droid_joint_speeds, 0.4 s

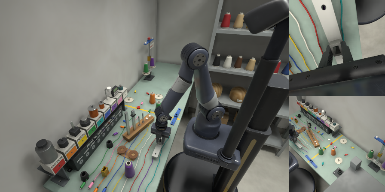R joints -34 31 121 0 28 -56, 304 169 47, 0 0 -100, -100 0 0, 24. Torso joints 437. Base. Camera 125 785 830, 34 -75 -57, -92 -40 -2

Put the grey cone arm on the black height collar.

[0.77, -0.36, 0.33, 0.01, 0.04, -0.78, 1.00, 0.000, 0.000, 0.000, 0.000]
